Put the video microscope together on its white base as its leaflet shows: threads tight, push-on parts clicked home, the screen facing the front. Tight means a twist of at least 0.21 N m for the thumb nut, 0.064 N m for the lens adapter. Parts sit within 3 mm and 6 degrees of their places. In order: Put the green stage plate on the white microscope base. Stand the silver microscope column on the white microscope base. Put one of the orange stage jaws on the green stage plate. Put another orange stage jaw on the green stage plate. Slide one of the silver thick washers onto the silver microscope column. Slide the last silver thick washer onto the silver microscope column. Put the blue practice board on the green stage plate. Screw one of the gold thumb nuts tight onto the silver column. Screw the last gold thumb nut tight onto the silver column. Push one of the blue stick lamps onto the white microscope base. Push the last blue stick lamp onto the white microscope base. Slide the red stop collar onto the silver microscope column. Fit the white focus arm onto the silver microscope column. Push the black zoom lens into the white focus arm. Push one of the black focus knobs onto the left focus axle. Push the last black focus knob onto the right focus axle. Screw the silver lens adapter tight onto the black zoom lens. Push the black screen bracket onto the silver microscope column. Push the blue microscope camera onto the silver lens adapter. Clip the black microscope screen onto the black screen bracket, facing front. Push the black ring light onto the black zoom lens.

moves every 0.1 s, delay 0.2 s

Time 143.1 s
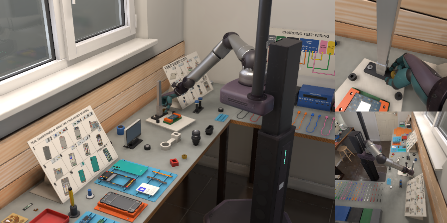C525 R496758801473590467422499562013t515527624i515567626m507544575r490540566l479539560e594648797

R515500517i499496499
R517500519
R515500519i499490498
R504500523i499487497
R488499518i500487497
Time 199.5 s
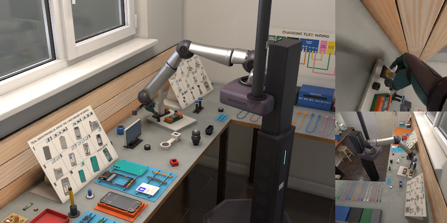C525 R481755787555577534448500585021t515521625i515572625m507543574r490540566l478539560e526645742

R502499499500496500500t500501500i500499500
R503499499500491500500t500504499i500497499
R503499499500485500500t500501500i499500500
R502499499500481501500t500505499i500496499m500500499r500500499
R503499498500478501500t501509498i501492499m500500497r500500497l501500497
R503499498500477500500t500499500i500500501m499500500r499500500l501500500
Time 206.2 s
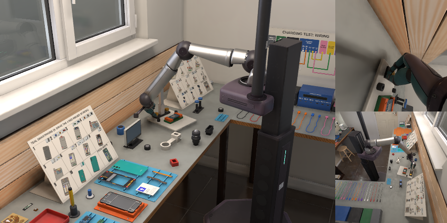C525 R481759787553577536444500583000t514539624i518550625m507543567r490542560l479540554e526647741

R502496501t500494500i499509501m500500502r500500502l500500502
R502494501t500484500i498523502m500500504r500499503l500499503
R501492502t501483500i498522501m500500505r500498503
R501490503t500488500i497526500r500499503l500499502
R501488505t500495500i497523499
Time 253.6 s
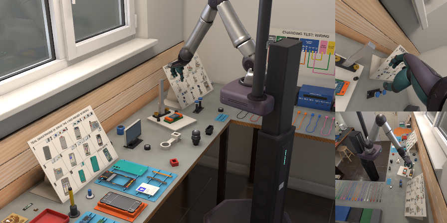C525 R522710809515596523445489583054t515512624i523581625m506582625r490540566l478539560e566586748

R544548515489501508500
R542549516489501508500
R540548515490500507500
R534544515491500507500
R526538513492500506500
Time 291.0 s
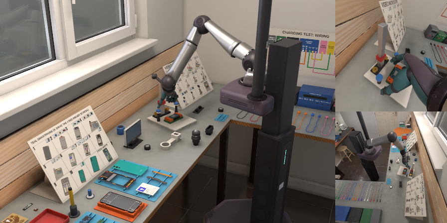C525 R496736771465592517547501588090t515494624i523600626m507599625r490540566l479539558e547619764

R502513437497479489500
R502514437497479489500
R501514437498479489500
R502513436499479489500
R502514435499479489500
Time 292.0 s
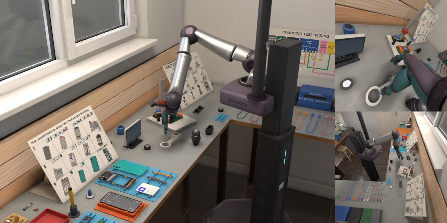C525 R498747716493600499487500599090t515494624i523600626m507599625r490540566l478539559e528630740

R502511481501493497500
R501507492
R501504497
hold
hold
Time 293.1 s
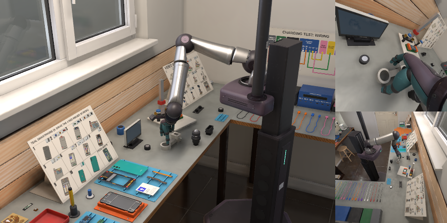C525 R498755705500600500474500597072t515504624i523591626m506590625r490540566l478539559e524637733

R501520500t500511500i500487500m500488500
Rt500502500i500498500m500499500
R501505499t500512498i500497499m500495498r500501498l501501499
Rt501525495i499492499m500490497r500500497l501501497
Rt502529493i499487498m500486496r500500497
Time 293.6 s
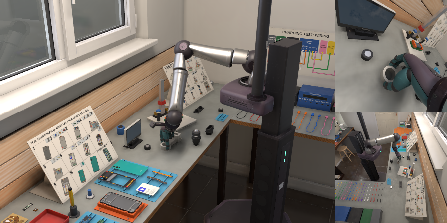C525 R498764705500600501474500596051t515514625i524580625m506580625r490540566l478539559e523643731

Rr500500497l501500498
Rt502530492i499484498m499482496r500500497l500500498
Rr500500497l500500498
Rr500500497l500500498
hold
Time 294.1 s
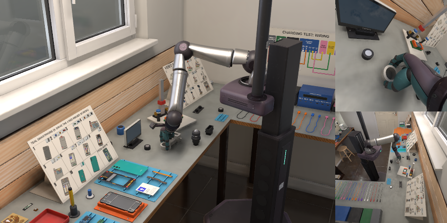C525 R498764705500600501473500596047t515517624i524578625m506579625r490540561l479540555e523643731

Rt503531492r500501497l500501498
hold
hold
R502493501499499500500r500501499l500501499
R503484504499497500500
R506468514500492500500
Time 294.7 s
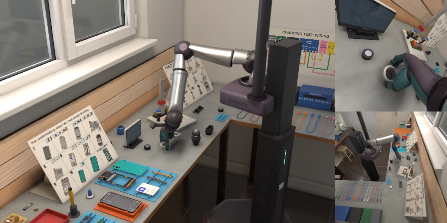C525 R498764705500600501473500596047t515516624i524578625m506579625r490541557l478541552e523643731

R509455524500485500500m500483495r500501499
R512446532500480500500t501530492e527442533
R514443536500477500500e535438535
R514442538501476500500t500529493i498486498m501484495r499501499e543436534
R514443538501476500500
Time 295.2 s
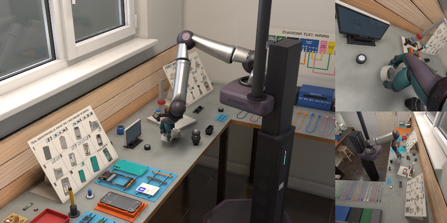C525 R500749713500600499457501590047t516516624i524578625m506579626r490542556l478542551e531624742

R514443538501476500500t500528493i498487498
R514443538501476500500
R515443538501476500500t501527494
R515444538501475500500m500485496
R515446539501475500500
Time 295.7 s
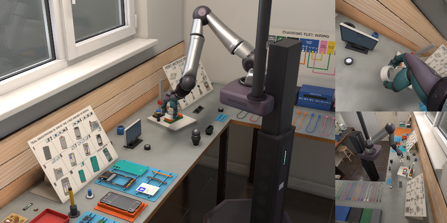C525 R505725729500600500428500569047t516516624i524578625m507579626r489543556l478542551e556596752

R513448540501475500500
R511455544500476500500
R508463549500476500500
R506475556500476500500
R503484561500476500500
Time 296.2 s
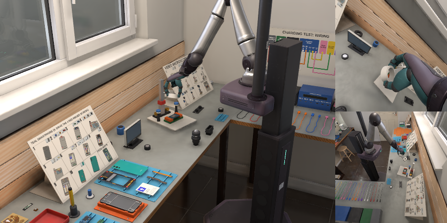C525 R510704746500600500408500539047t516516624i524578625m507579626r489543556l478542551e585577747

R502491564501476501500
R501495565501476501500t501528493m499484495
R501498559501478501500e509520534
R501500550500482500500
R501505532500489501500
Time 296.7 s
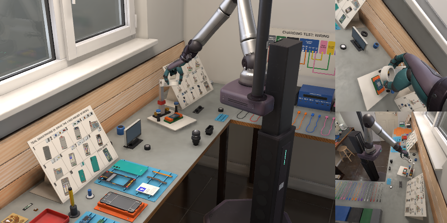C525 R510699772500600500400500504047t516516624i524578625m506579626r489543556l478542551e594581759

R499509522t499532492
R498509512501499501500
hold
R498501505
hold
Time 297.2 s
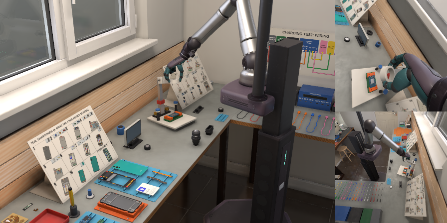C525 R511701782500600499401500489047t517514624i525576625m507577625r489543556l478542551e594586765

Rt500531493m500487496
hold
hold
Rt499529493i497490498
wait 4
R498500504502502500500t500531493m499488497
R498501504504502500500
R497502504505502501500
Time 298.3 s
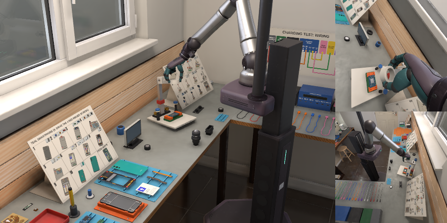C525 R511701782500600500401500489048t517514624i524576625m507577625r489543556l478542551e594586765

R497503504506502501500
R497503505507503501500
R497503505507503501500
R497503504507502501500
R497503504507502501500
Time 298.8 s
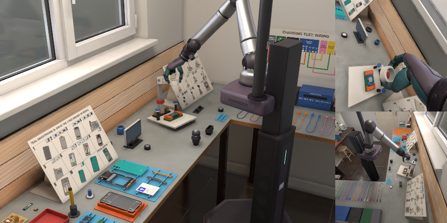C525 R510703783499600507401500489048t517514624i524576625m507577625r489543556l478542551e594586765

R497503505507502501500
R497503505507502501500
R498503504507502501500
R498502504507502501500
R497502504507503501500
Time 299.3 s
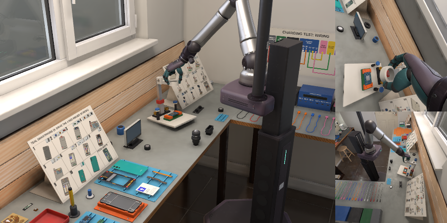C525 R510705783499599516401500489048t516514624i524576625m507577625r489543556l478542551e593586765

R497502505507503501500
R497503505507502501500
R498503505507502501500
R498503505506502501500
R498501505
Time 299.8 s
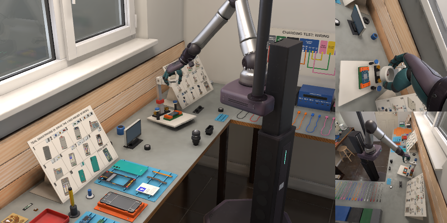C525 R509706784498597525401501490048t516514624i524576625m507577625r489543556l478542551e592587765

hold
hold
hold
R498505504501502501500
R498511504
R499523505
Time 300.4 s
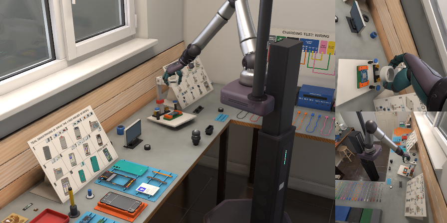C525 R509706784498596527400501490048t517514624i524576625m507577625r489543556l478542551e592587766

R499533506
R499541505
R498544504t499532492i498489499m499488497
R497543503t499534492
R497539503501501501500e496542528
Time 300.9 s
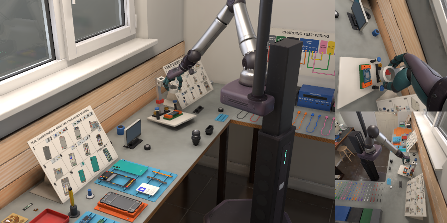C525 R510718784498596528400500491048t517513625i524576625m507576624r489543556l478542551e591599777

R497533502e498537523
R499527501t503532492
R501519499t505530493
R502512498t506529494i499489498
hold
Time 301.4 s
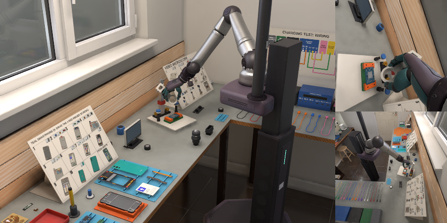C525 R508734786497596529400500491048t512515624i523577626m507578625r489543555l478542551e589613786

hold
hold
Rt505531493i499487498
hold
Rt505532492m499485496
R503497497
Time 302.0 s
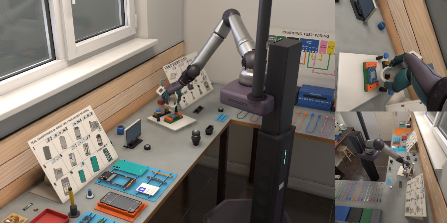C525 R509736785497596529400500491048t514515624i523578626m507578625r489543555l478542551e589615787

R506493492
R510488482498500500500
R515483469495499500500
R514486460490498499500
R509495458484496498500t504530492i499485497m498484495
R503504461480494497500
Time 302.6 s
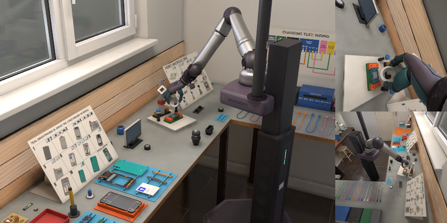C525 R512733778498597525400500491048t516515624i523579626m507579626r489543555l478542551e592610785

R499509464479494496500
R497512466478494495500t502531492m499483495
R496512466478494495500t501532492i500483497
R496513467478494495500
R496513467479494495500
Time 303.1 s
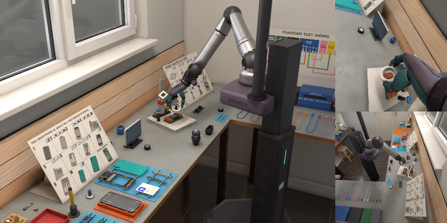C525 R513735761503600497402502483048t517516624i523579625m506579626r489543555l478542551e588613786

R496514467479494494500t501531492i499484497
R495515466479494494500e472524501
R495516465479494493500e468527499
R494517463479494493500e468531499
R494518461480494493500e468536498
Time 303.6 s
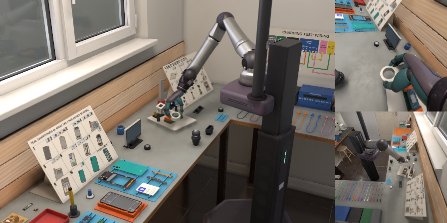C525 R511742746514593466404504473048t517516624i523579625m506579626r489543555l478542551e577622787

R493520459480494492500e468541497
R493520460481494492500e469541495
R494519463483495493500t500531492i500484498
R495517472487496495500
R497514481492498497500
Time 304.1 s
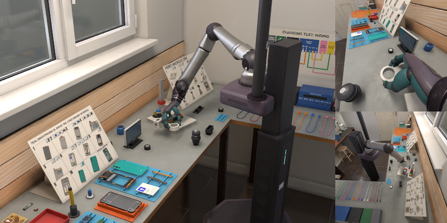C525 R509750728529577443408506462048t517516624i523579625m506578626r489543555l478542551e564638785

R499510490496499499500
hold
hold
hold
Rt500531493
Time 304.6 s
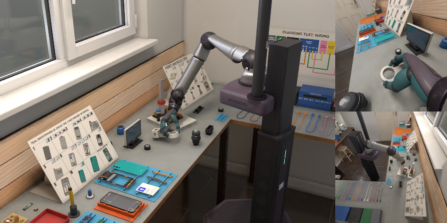C525 R508755721534569436409507459048t516516624i523579625m506579626r489543555l478542551e560645784

hold
hold
R501500500
R501502500
R501504500
